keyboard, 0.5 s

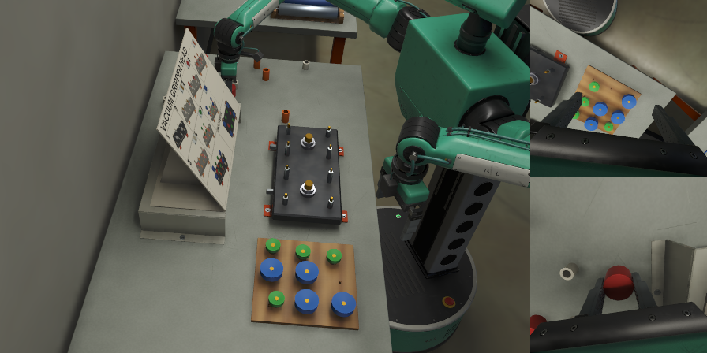R -60 1100 1439, 0 100 0, 1 0 -100, 41. L 319 887 757, 0 100 0, 28 0 -96, 110. Base. Camera 1151, 4 72 69, 100 -5 0

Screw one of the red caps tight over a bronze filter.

R> d16 r100 s29 q11 x9
